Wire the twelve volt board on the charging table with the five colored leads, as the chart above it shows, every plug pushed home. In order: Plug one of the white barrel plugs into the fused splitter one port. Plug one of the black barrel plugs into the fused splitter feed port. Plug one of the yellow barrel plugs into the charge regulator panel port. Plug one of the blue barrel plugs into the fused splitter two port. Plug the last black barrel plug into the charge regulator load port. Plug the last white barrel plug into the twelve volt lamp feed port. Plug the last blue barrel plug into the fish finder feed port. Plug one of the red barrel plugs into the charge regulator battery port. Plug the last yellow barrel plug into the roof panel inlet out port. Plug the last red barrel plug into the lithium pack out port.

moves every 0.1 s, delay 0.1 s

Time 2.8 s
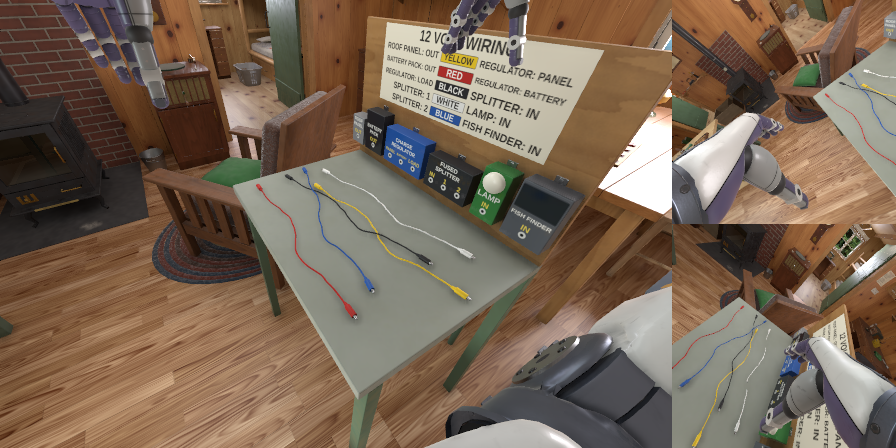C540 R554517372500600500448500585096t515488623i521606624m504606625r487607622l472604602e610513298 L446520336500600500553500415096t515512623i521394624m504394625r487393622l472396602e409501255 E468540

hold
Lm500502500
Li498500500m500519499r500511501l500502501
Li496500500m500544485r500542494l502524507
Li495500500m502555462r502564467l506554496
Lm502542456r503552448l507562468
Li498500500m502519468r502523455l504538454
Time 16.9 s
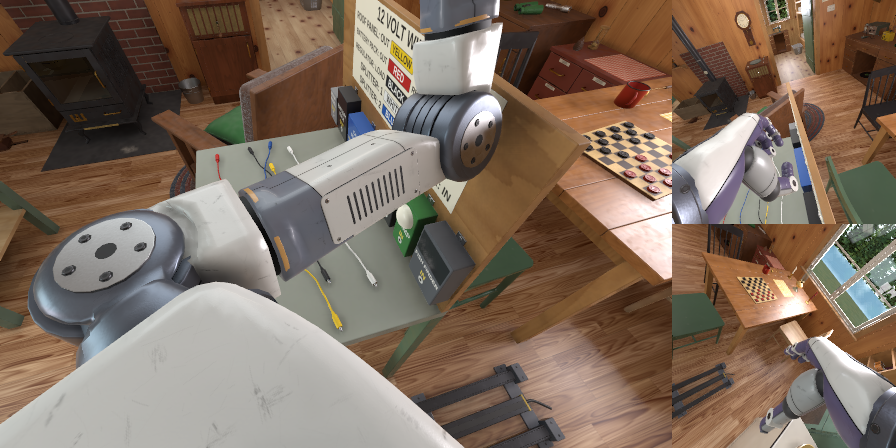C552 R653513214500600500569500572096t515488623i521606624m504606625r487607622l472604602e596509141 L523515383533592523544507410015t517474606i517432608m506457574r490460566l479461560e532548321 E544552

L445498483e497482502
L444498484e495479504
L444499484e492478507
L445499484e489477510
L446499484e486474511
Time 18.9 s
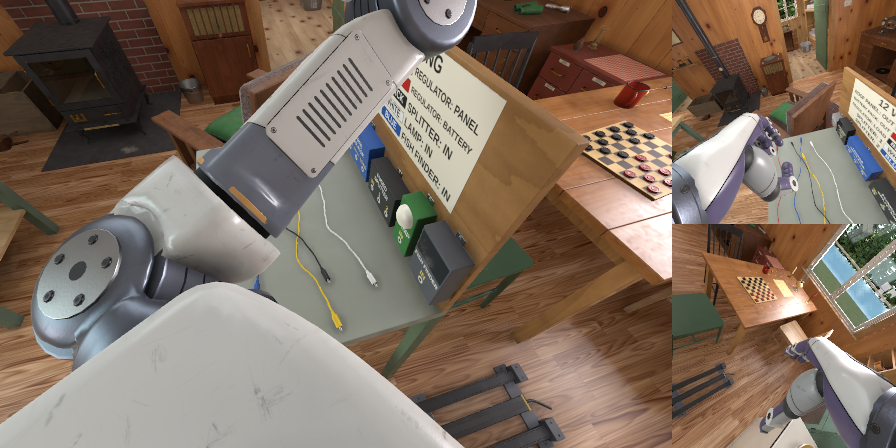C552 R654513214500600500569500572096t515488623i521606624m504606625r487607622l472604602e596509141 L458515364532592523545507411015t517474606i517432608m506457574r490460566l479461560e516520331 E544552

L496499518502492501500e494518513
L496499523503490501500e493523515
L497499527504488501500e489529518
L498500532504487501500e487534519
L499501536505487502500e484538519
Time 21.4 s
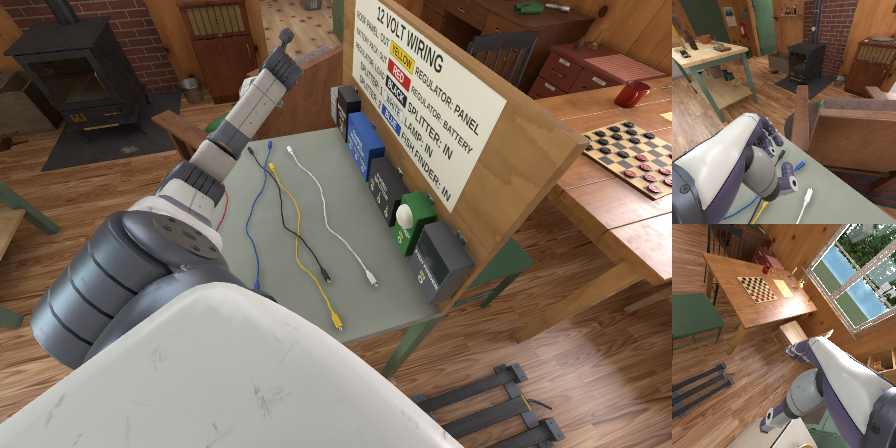C552 R654513214500600500569500572096t515488623i521606624m504606625r487607622l472604602e596509141 L448606439508584554598504480015t517474606i517432608m506457574r490460566l479461560e432592339 E544552

L476529493499491498500e482494494
L481522494499492498500e487495496
L486515495499494499500e491496497
L492508497
L496503499
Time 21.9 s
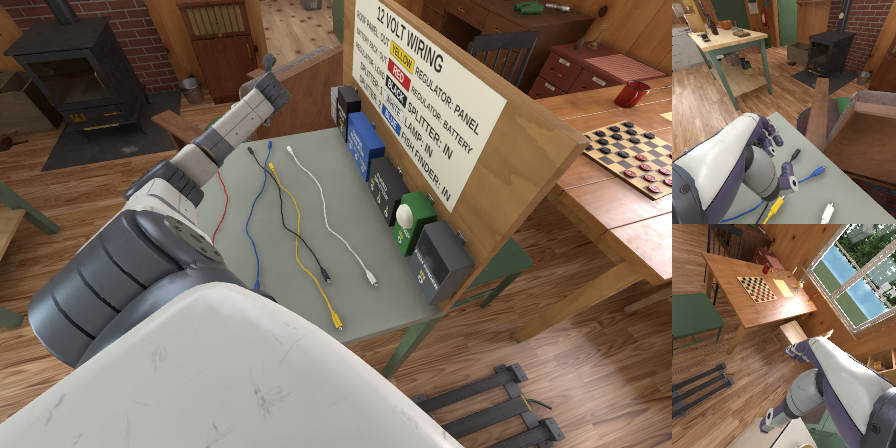C552 R654513214500600500569500572096t515488623i521606624m504606625r487607622l472604602e596509141 L437619436503585553600500493015t517474606i517432608m506457574r490460566l479461560e423589336 E544552

hold
hold
hold
L509506501t500502500i500498500
L518513503
L527520505
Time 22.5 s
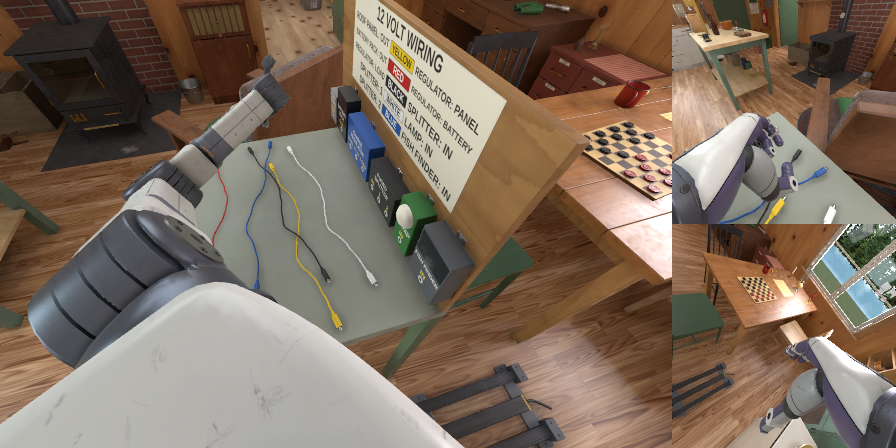C552 R654513214500600500569500572096t515488623i521606624m504606625r487607622l472604602e596509141 L437619436503585553600500493015t517474606i517432608m506457574r490460566l479461560e423590336 E544552

L533524506
L536527506
L536528506500500499500
L530527507
L523526508
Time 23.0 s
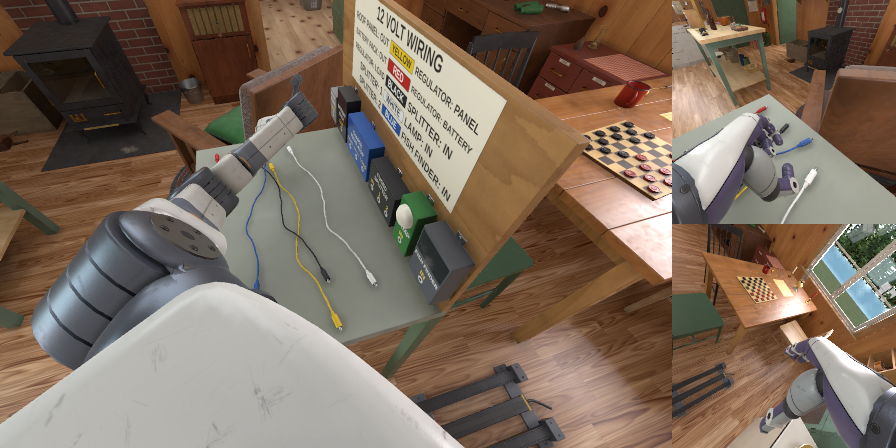C552 R653513214500600500569500572096t515488623i521606624m504606625r487607622l472604602e596509141 L454632439504585553600500493017t517476606i517430608m506457574r490460566l479461560e439596339 E544552

L513523508
L505519507
L500510505
hold
hold
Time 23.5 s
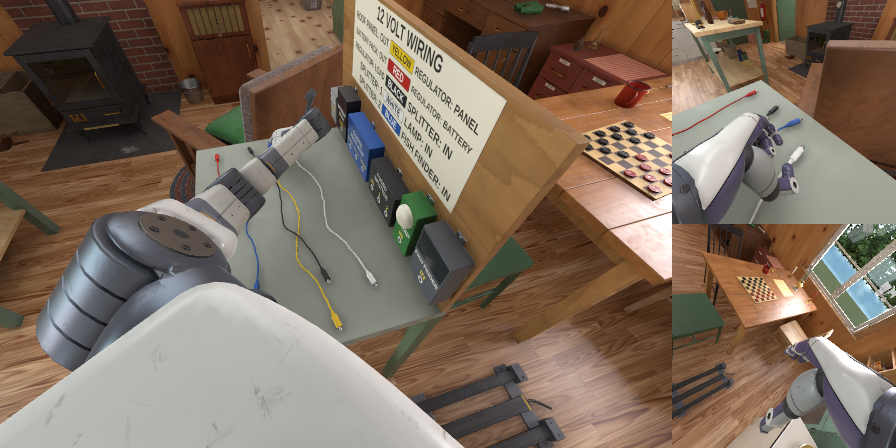C552 R653513214500600500569500572096t515488623i521606624m504606625r487607622l472604602e596509141 L461643443504585553600500493018t517476606i517430608m506457574r490460566l479461560e449598341 E544552

hold
L500500500
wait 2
L499508507
L498516513500500501500
L497519513
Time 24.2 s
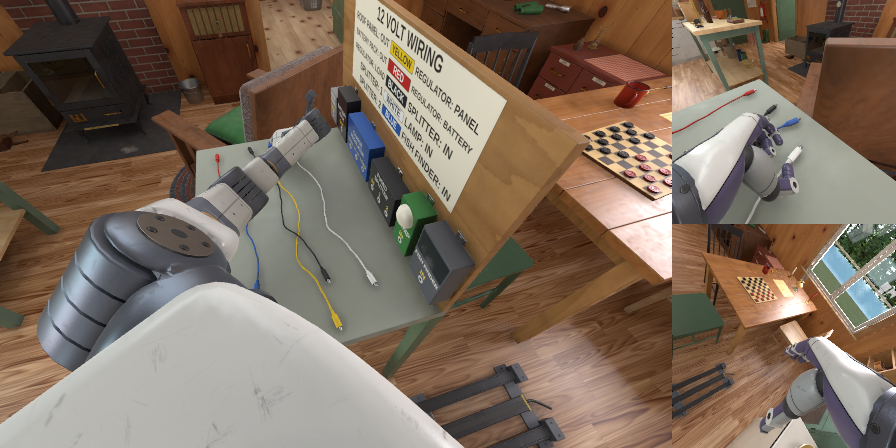C552 R653513214500600500569500572096t515488623i521606624m504606625r487607622l472604602e596509141 L461644444504585553600499493018t517476606i517430608m506457574r490460566l479461560e451598341 E544552

L498518509
L498517506
L499515503
L499508501
L500504500t499500500
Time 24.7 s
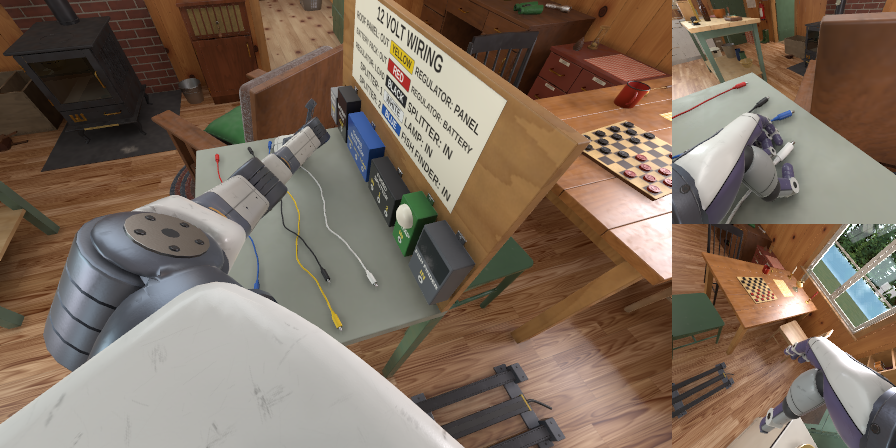C552 R653513214500600500569500572096t515488623i521606624m504606625r487607622l472604602e596509141 L459653449503585553600500493017t518476606i517431607m506457574r490460566l479461560e460595344 E544552

hold
hold
L500503500t499495501i500504501
hold
Li500505500
Lt500497500i501505500
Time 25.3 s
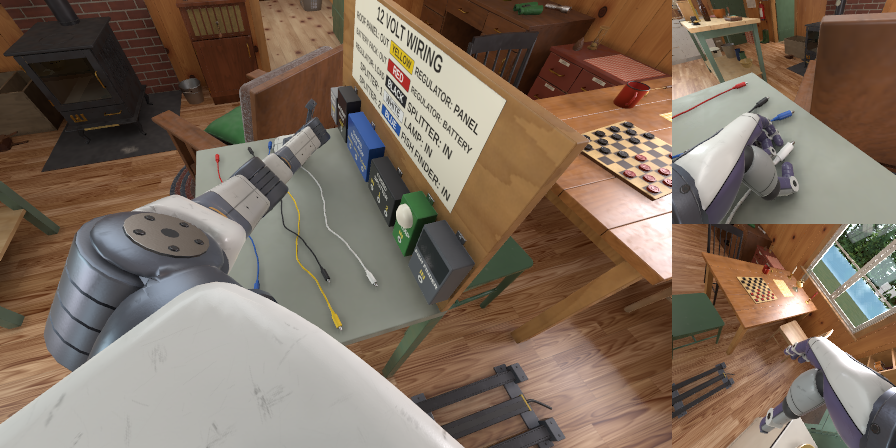C552 R653513214500600500569500572096t515488623i521606624m504606625r487607622l472604602e596509141 L459653449503585553600500493014t518474607i517433608m506457574r490460566l479461560e461595345 E544552

Li501505500
Li501505500
Lt499497500i500505500
Lt499496500i500505500
Lt499496500i500505500
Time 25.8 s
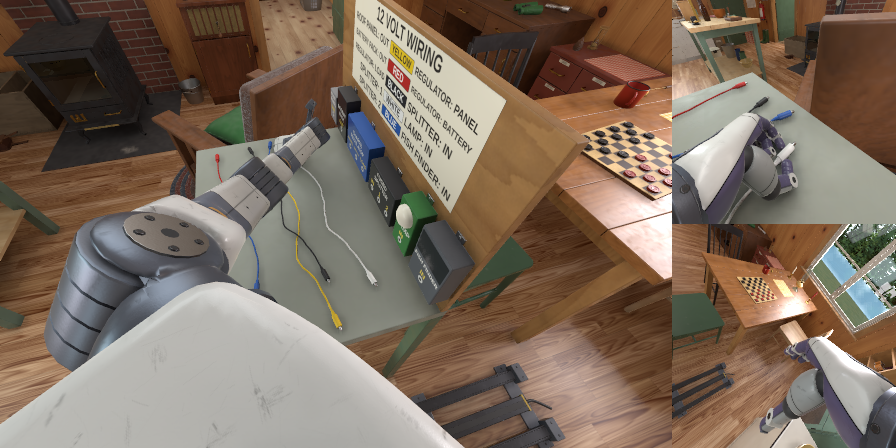C552 R653513214500600500569500572096t515488623i521606624m504606625r487607622l472604602e596509141 L459653449503585553600500493007t519471606i518440608m506457574r490460566l479461560e461595345 E544552

Lt499500500i500501500
Lt500494497i501506497m500500498r500500498l500500498
Lt501487493i503512492m500500497r500500497l501500497
Lt501483491i503515490m500500497
Lt502483492i502516490m500500497r500500497l501499497
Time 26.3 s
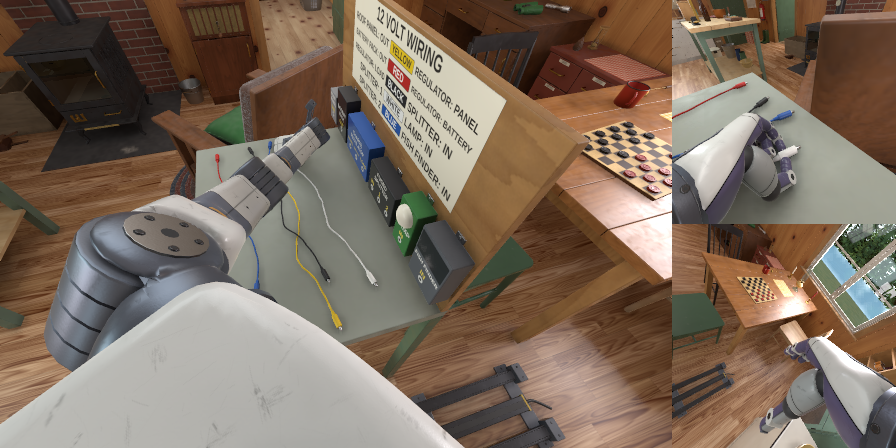C552 R653513214500600500569500572096t515488623i521606624m504606625r487607622l472604602e596509141 L459654449503585553600500493001t518466605i520444607m506457573r490460565l479461558e461595344 E544552

Lt502483491m500500497r500500497
Lm500500497r500500497l500500498
Lm500500497r500500497l500500498
L500501499m500500497l500500498
L501494497m500500497r500499497l500499498
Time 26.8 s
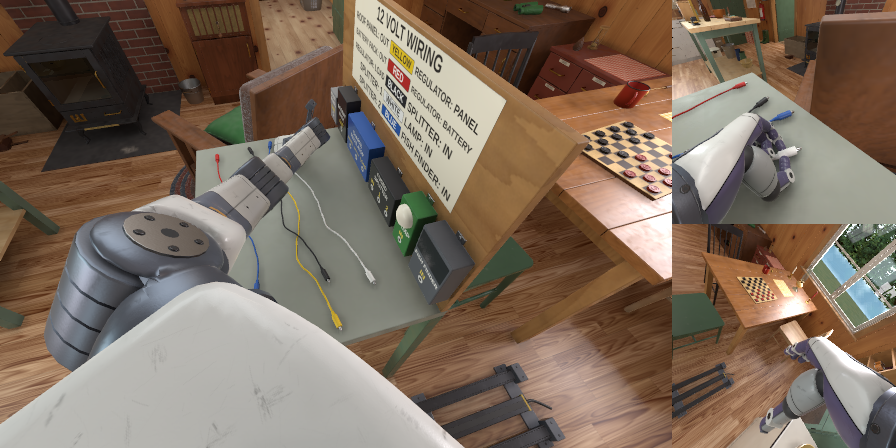C552 R653513214500600500569500572096t515488623i521606624m504606625r487607622l472604602e596509141 L459653449503585553600500493000t517465605i519444607m506457568r490460561l479461555e461594345 E544552

L503486495500501500500
L504476493500506500500t502488494i503513492m500500497r500499497l500499498e470506493
L506472487499511500500t501493496i502509495l500499498e460506490
L512475475498515500500t501492496i502510495m500499498r500499498e453508484
L519481463498517500500t502489494i503512493l500499499e452509480
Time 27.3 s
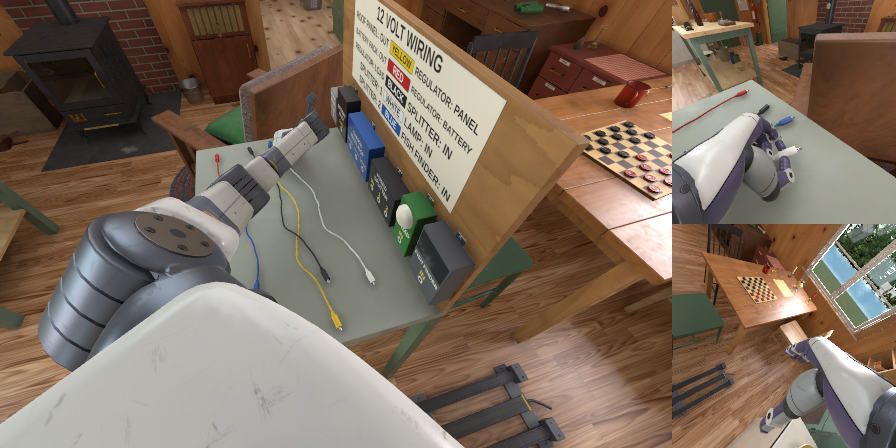C552 R653513214500600500569500572096t515488623i521606624m504606625r487607622l472604602e596509141 L461646447506585552599501488000t517465605i519444608m506457564r490459557l478459552e449597341 E544552

L524486455498519501500t502487493i503514491m500498499r499498499e454506479
L526489451498519501500t502485492i503515490e458502480
L527491450498519500500t502484491i504517489e463498482
L526492450498519500500e468495484
L526492450498519501500e472493486
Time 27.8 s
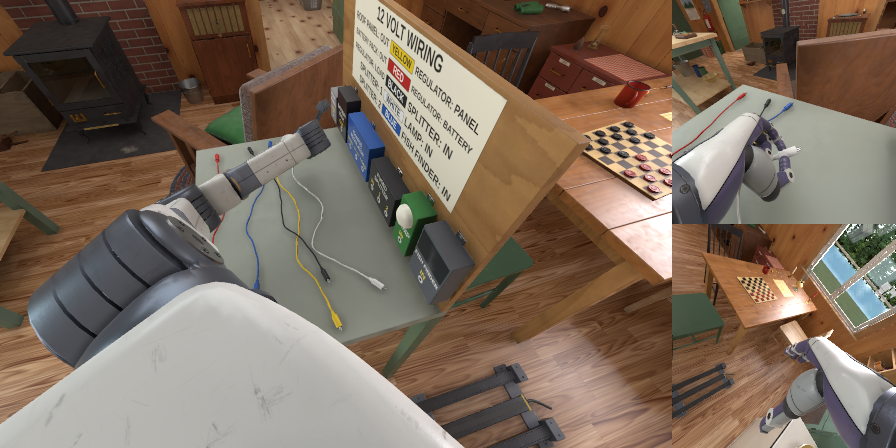C552 R654513214500600500569500572096t515488623i521606624m504606625r487607622l472604602e596509141 L472638425520586546591501458001t517465605i519444608m506455562r490457556l478458551e427600331 E544552

L527491450498519501500e476492489
L527491450498519501500e479492491
L527491450498519501500e482492493
L527492450498519501500e486492495
L527492450498519501500e489493496
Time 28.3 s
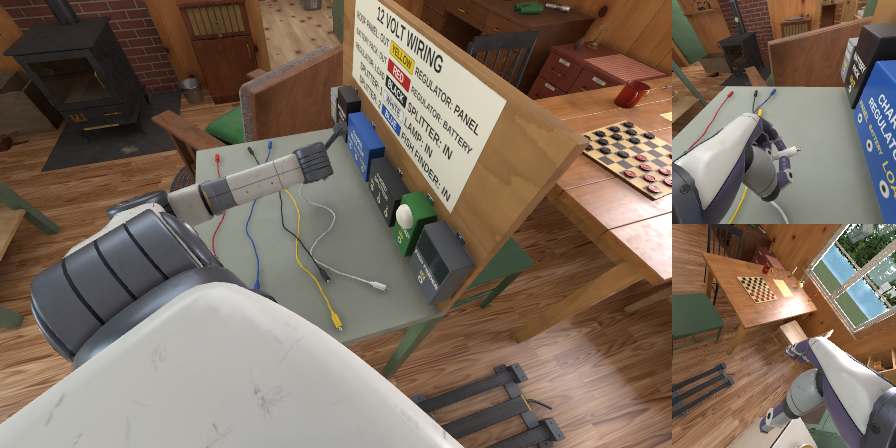C552 R654513214500600500569500572096t515488623i521606624m504606625r487607622l472604602e596509141 L488633396533588534569501428001t517465606i519444608m506455562r490457556l478458551e415596325 E544552

L528492450498519501500e493495497
L528493453498519501500e497497499
L528498461498519501500e501501501
L528504471499518501500e505505501
L526510486499515501500t502485492i503515490
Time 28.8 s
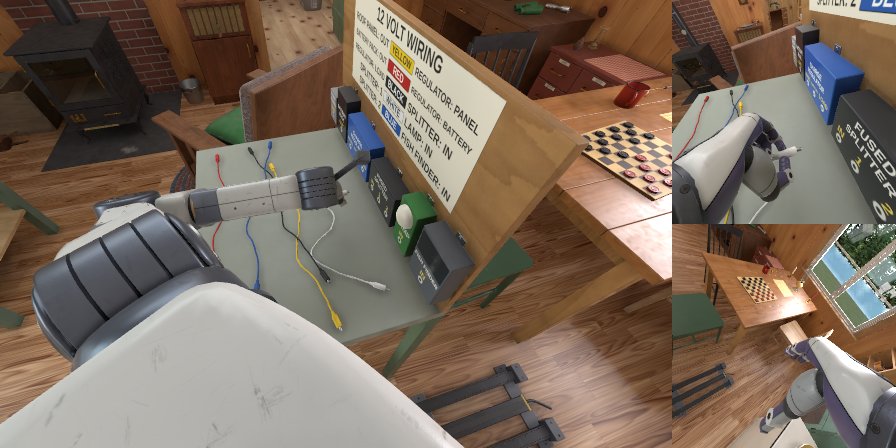C552 R654513214500600500569500572096t515488623i521606624m504606625r487607622l472604602e596509141 L503629371540590518541501409001t517465606i519444608m506455562r490457556l478458551e412594325 E544552

L521514499499512501500t502489494i503512493
L513510504499507500500t502492496i502509495
L505504502
hold
hold
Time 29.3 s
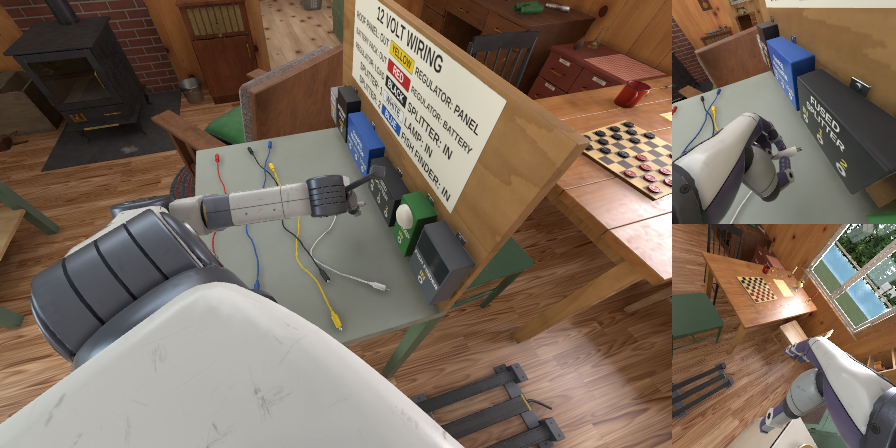C552 R653513214500600500569500572096t515488623i521606624m504606625r487607622l472604602e596509141 L512634368541590510524500403001t517465606i519444608m506455562r490457556l478458551e416597325 E544552

Lt501492496
hold
hold
hold
L506500501501497499500
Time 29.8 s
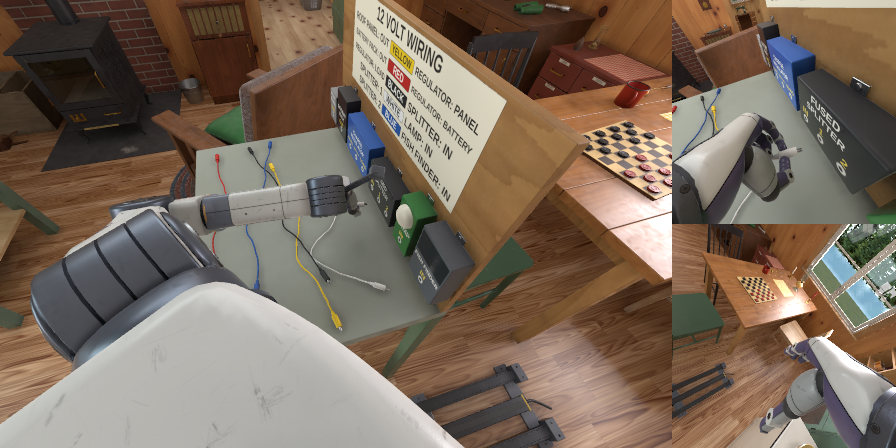C552 R653513214500600500569500572096t515488623i521606624m504606625r487607622l472604602e596509141 L512634368542590510524500403001t517465606i520444608m506455562r490457556l478458551e416597325 E544552

L513499503501495498500
L517499504501494497500t502491496i501510495
L516500504501494497500
L513500503
L509500503
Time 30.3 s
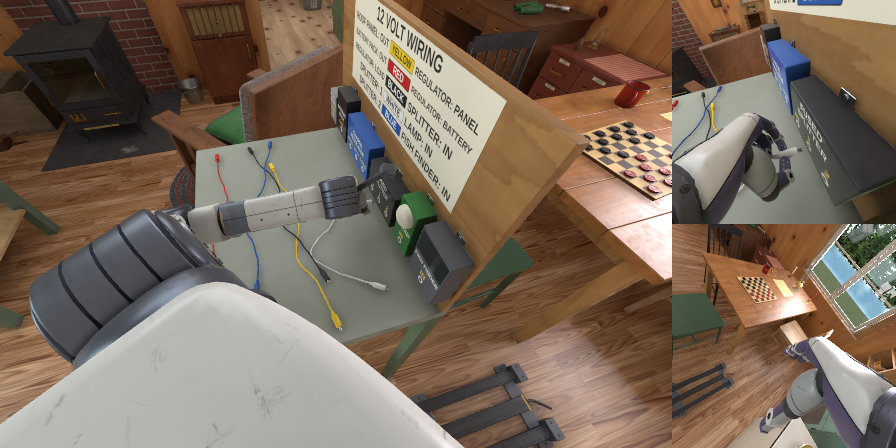C552 R653513214500600500569500572096t515488623i521606624m504606625r487607622l472604602e596509141 L518634370544589515532500405001t517466606i520444608m506455562r490457556l478458551e423604324 E544552

L507500502
L507500502
L506499501t502488494i501512493
L505500500500500500500t503486493i502514491
Lt503484492i502516490
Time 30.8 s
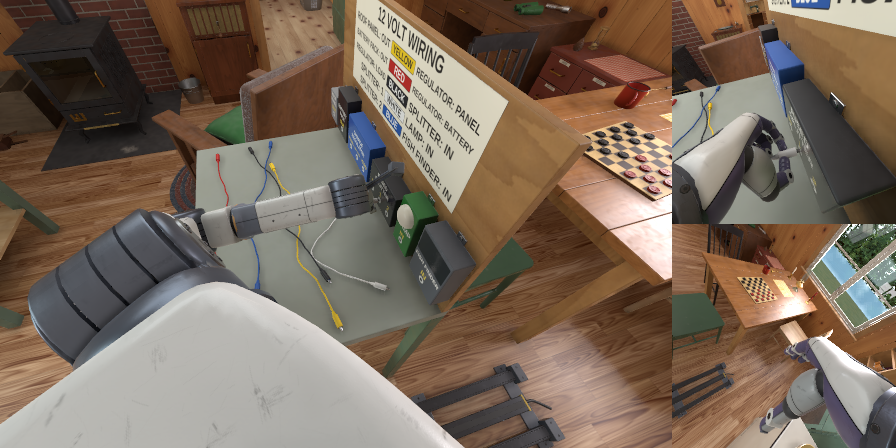C552 R654513214500600500569500572096t515488623i521606624m504606625r487607622l472604602e597509141 L522634371544588516533500406001t516465606i520444608m506455562r490457556l478458551e428606325 E544552

Lt504483490i503518488
Lt504481489i504519487
L503500500t505480488i505520486
hold
L505500499
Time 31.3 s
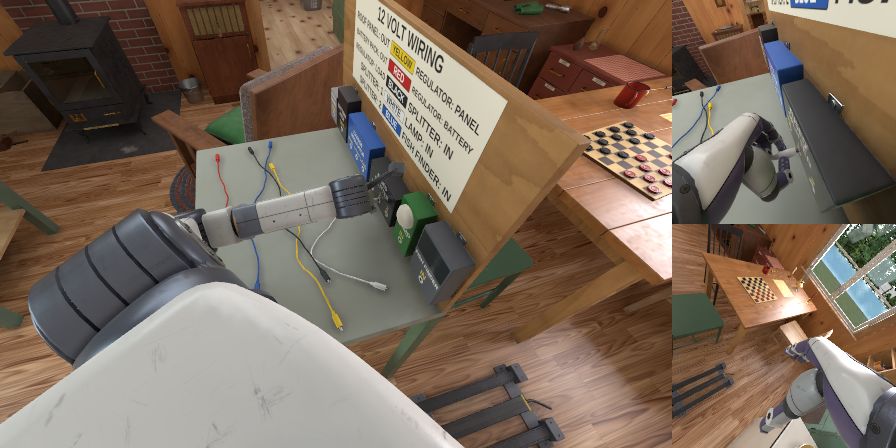C552 R654513214500600500569500572096t515488623i521606624m504606625r487607622l472604602e597509141 L522634371544589516533500406001t516465606i519444608m506455562r490457556l478458551e428607325 E544552

L506500499
L508500500
L510499500
L511499500
L511500501
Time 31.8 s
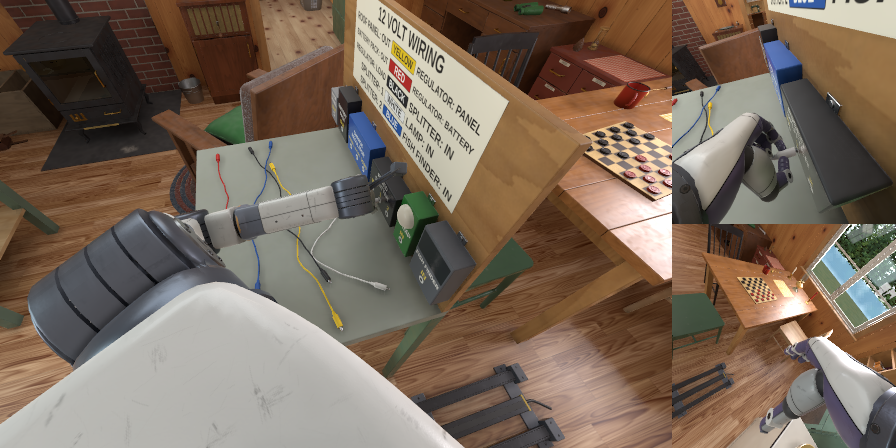C552 R654512214500600500569500572096t515488623i521606624m504606625r487607622l472604602e597509141 L523634371544589516534500406001t515465605i518444608m506455562r490457556l478458551e430607325 E544552

L508500500
L508499500
hold
hold
hold
L503500500
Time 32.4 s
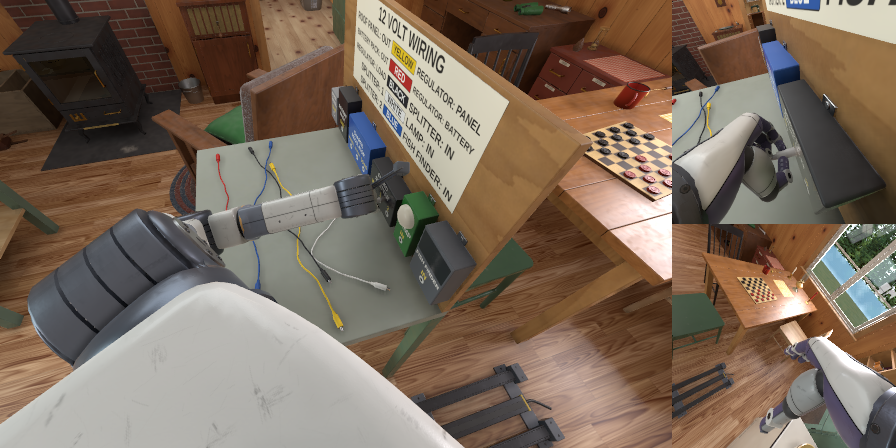C552 R654512214500600500569500572096t515488623i521606624m504606625r487607622l472604602e597509141 L524634371544589516534500406001t515465605i518443608m506455562r490457556l478458551e431608325 E544552

L499500500e494495502
L497500499
L497500499
hold
hold
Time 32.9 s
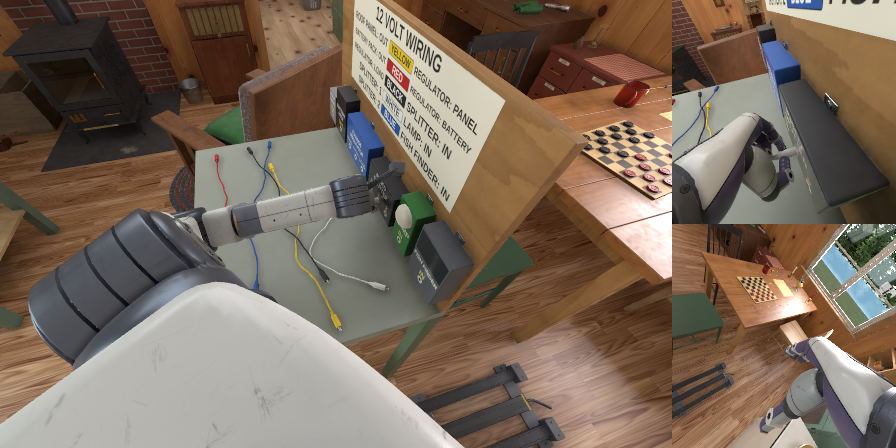C552 R653513214500600500569500572096t515488623i521606624m504606625r487607622l472604602e596509141 L522634371544588515533500406001t517465606i519444608m506455562r490457556l478458551e428606325 E544552

Lt503479487
hold
hold
hold
L499500500t501489494i502511494
L500500500t500500499i500501500
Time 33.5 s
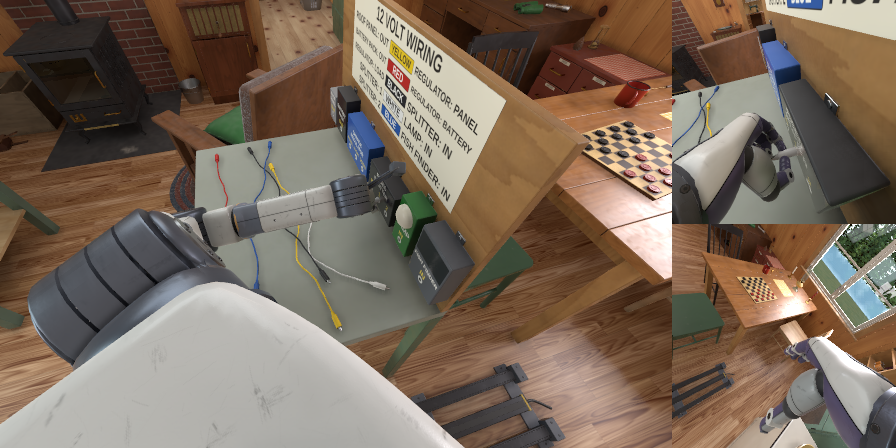C552 R653513214500600500569500572096t515488623i521606624m504606625r487607622l472604602e596509141 L522634371544589515533500406001t517465606i519444608m506455562r490457556l478458551e428606325 E544552

L500500500t500502500i500498500
Lt501504500i500496500
Lt500509500i499490499m500501503r500501502l500501501
Lt500510500i499489499m500502507r500502506l501503503
L501500501t500504500i499493499m500502508r500501504l500501504
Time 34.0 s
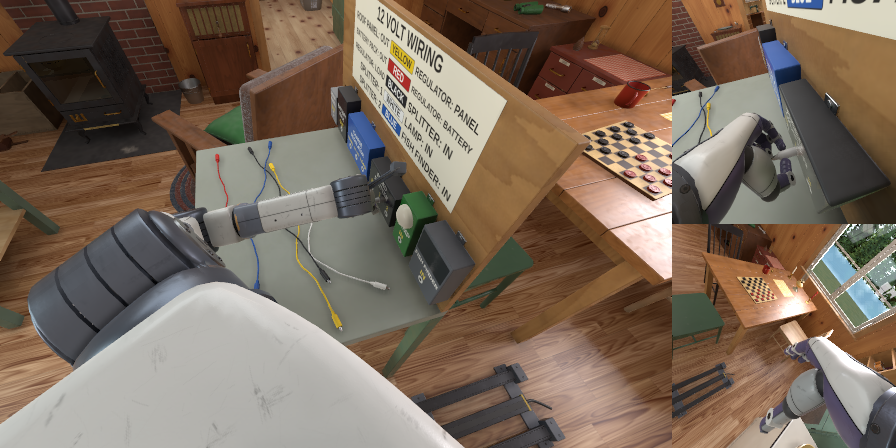C552 R653513214500600500569500572096t515488623i521606624m504606625r487607622l472604602e596509141 L522634371544589515533500406008t517470606i518439608m506455563r490457556l478458551e429607325 E544552

Lt500499500i499499500m500501507r501503504l501501503
L499498500t500499500i500499500m500500505r500501505l501501505
L495492498500501500500t500501500i500499500
L490485497500504500500m500500502l500500504
L486481497500512500500r500500502l500500502
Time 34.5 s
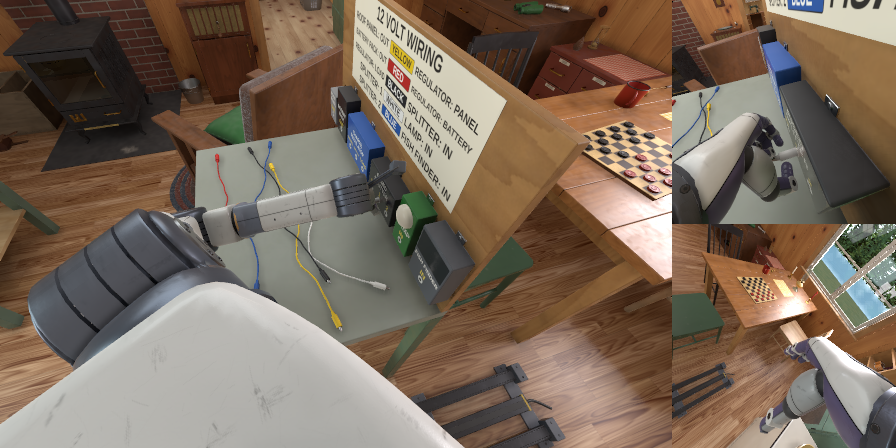C552 R653513214500600500569500572096t515488623i521606624m504606625r487607622l472604602e596509141 L522632371544588515533500405015t517474606i517432608m506457573r490460564l479461558e428606326 E544552

L484480496500519499500r500500501
L481486491500524499500e451444505
L479493486500526499500
L481500485500523499500e461423506
L485504485500520499500e478417512
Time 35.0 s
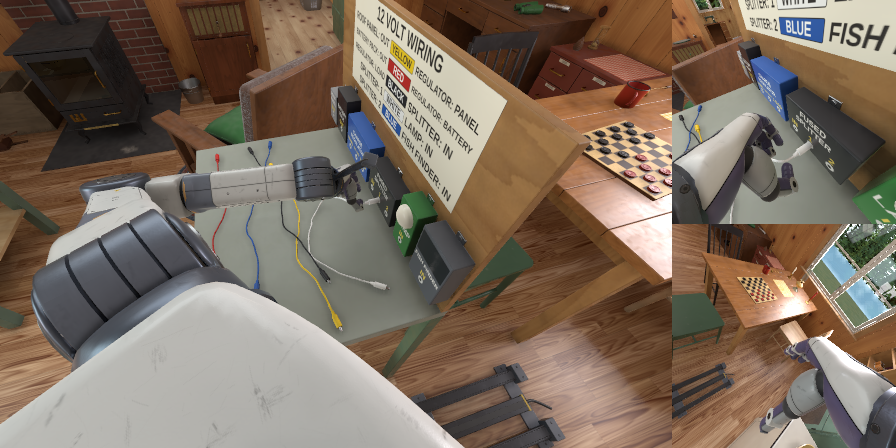C552 R654513214500600500569500572096t515488623i521606624m504606625r487607622l472604602e596509141 L514625367547588503505500400016t517475606i517431608m506457574r490460566l478461559e408583328 E544552

L489506484500518499500e500406521
L486508481499520499500e513405520
L479511478499524499500e513426509
L474512476499527499500
L474513474499528499500
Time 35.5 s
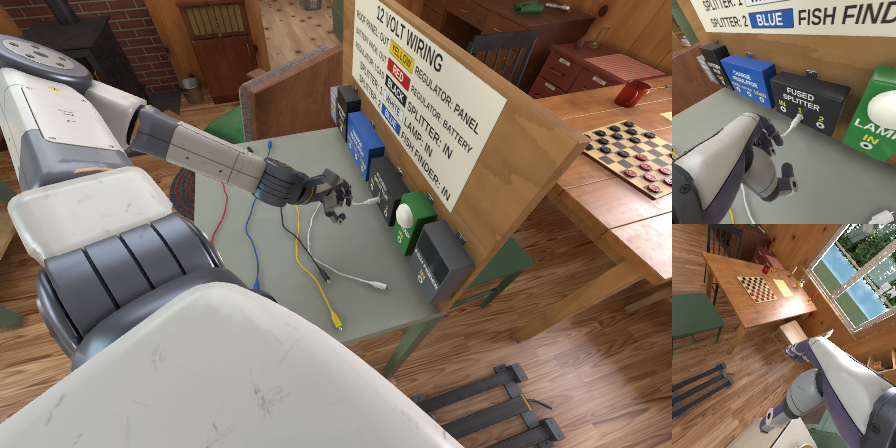C552 R653513214500600500569500572096t515488623i521606624m504606625r487607622l472604602e596508141 L504628356546587483463501407016t517475606i517431608m506457574r490460566l478461559e406539335 E544552

L476513475499526499500
L478512477499524500500
L481512477498524500500
L484513478499524500500
L487514480499523500500
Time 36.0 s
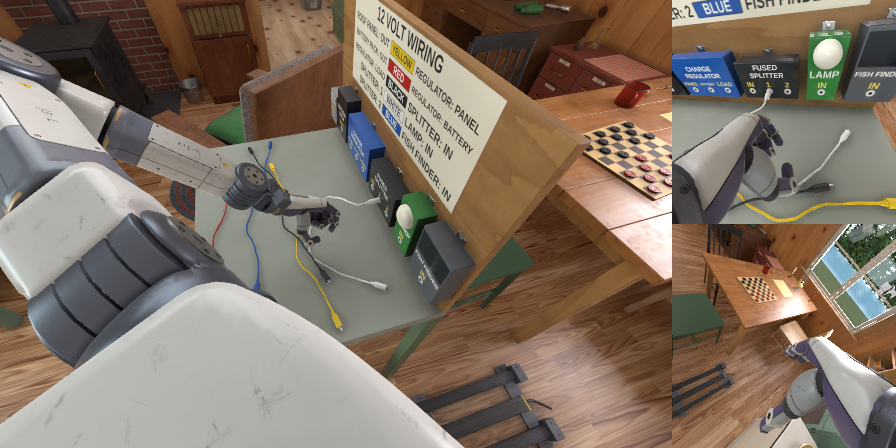C552 R653513214500600500569500572096t515488623i521606624m504606625r487607622l472604602e596509141 L493634344535587464428500431016t517475606i517431608m506457574r490460566l478461559e400538329 E544552

L491515485499520500500
L496515489499517500500
L500514492499515500500
L502511494499511500500
L501506497500506500500
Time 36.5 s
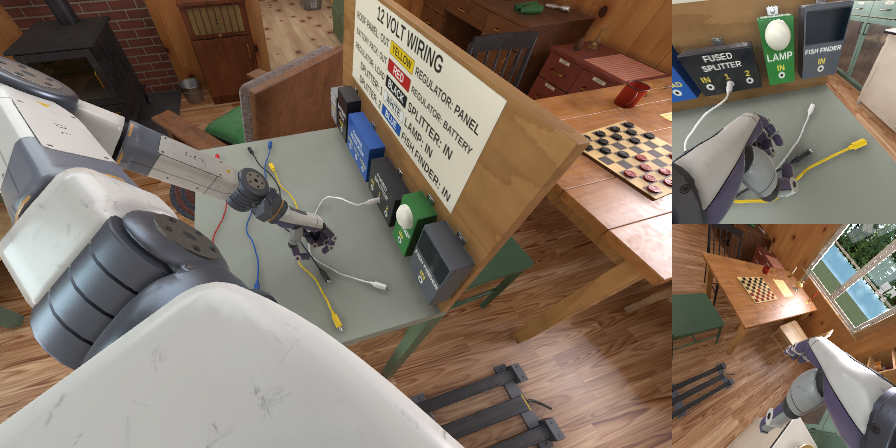C552 R653513214500600500569500572096t515488623i521606624m504606625r487607622l472604602e596509141 L488642335518586452407500464016t517475606i517431608m506457574r490460566l478461559e401546330 E544552

hold
hold
hold
hold
L507505494500498499500t500498500i500502500
L512510488500497499500t500492498i501507497m500500499r500499498l500499499
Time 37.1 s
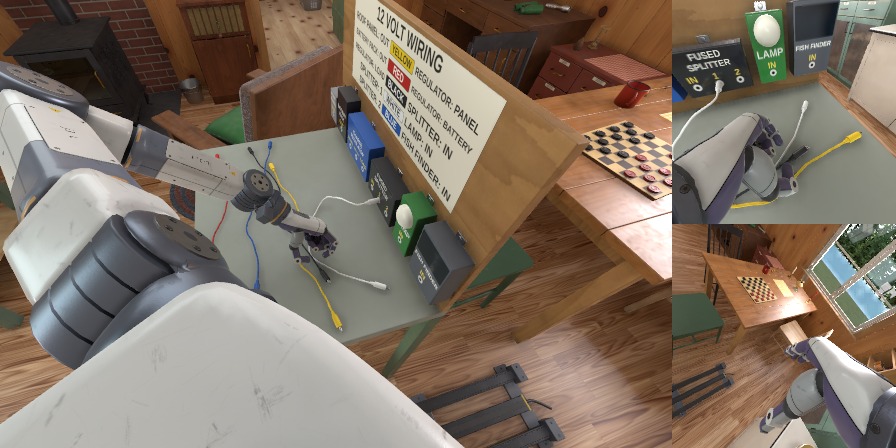C552 R653513214500600500569500572096t515488623i521606624m504606625r487607622l472604602e596509141 L488644334516586451405500469016t517475606i517431608m506457574r490460566l478461559e401548331 E544552

L512513487t500497499i500503499m500499500r500499500l501500500
L509512491500498500500t501491497i502509497m500500498r500499498l501500498
L505512495t500501501i500501501m500500501r500500501l501500500
L502512497t501495499i501506499m500500498r500500498l500500499
L500512499t500505502i499495502m500500502r500500502l500500501
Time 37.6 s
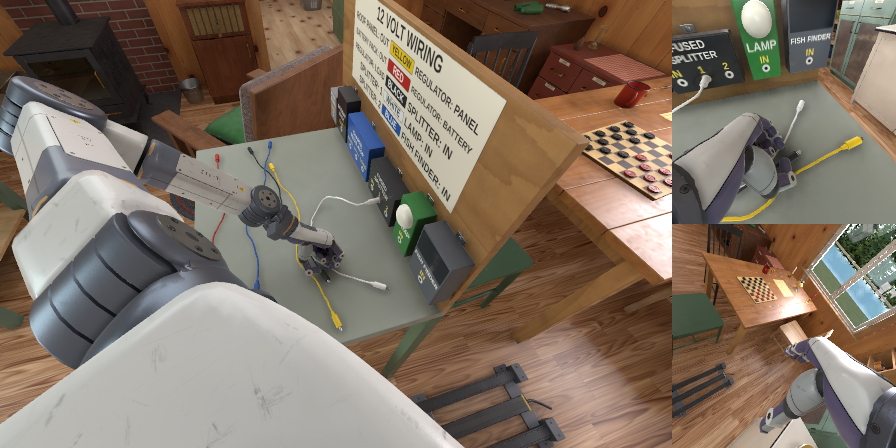C552 R653513214500600500569500572096t515488623i521606624m504606625r487607622l472604602e596509141 L493650329518586452406500465004t518467604i519439605m506457573r490459564l479461558e403554333 E544552

L500511500l500500501
Lr500500502
L500502500
Lt499496501i500504501
Li500504501
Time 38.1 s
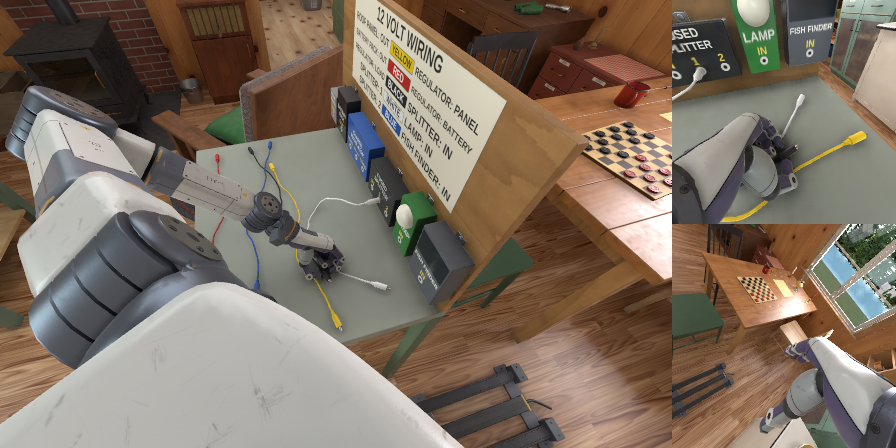C552 R653513214500600500569500572096t515488623i521606624m504606625r487607622l472604602e596509141 L493654329518586452406501465010t518471606i518436607m506457574r490459566l479461559e404557334 E544552

Li500504501
Lt499497500i500505500
Lt499497500i500505500
Lt499497500i500505500
Lt499501500i500501500
